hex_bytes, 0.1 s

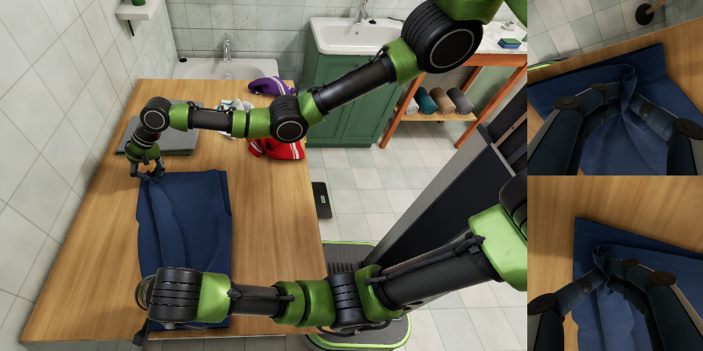R -326 682 531, 0 100 0, 90 0 43, 0, tips 0 -19 144, 12 -3 144, -12 -3 145. L -179 682 144, 5 100 1, -94 5 35, 2, tips 0 21 144, 12 2 145, -12 3 145. Base. Camera 1564, 3 78 62, 100 -3 0

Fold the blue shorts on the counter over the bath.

803804802800800800FFF800800800800800800800800800800800800800800800FFF800800800800800800800800800800800800
